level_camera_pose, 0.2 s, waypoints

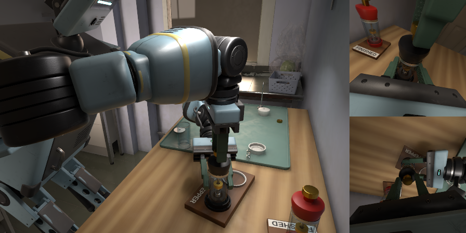R 84 287 442, 0 100 0, -6 0 100, 35. L 83 376 441, -4 41 -91, -100 0 4, 46. Base. Camera 1272, -2 41 91, 100 5 0
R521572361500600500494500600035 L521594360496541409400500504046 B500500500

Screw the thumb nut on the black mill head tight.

R521572361500600500415500553035 L521594360497541409400500503038
